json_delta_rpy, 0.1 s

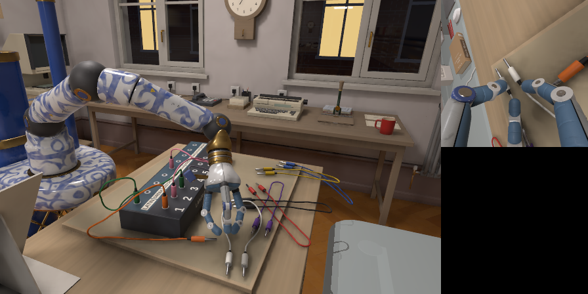R 729 -21 68, 41 -53 -74, -43 60 -67, 24, tips 0 -20 146, 17 10 146, -17 10 146. Base. Camera 983 -508 478, -45 81 -36, 87 49 1

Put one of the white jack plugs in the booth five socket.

{"arm": {"position": {"x": 0.2, "y": 0.1, "z": -5.3}}}
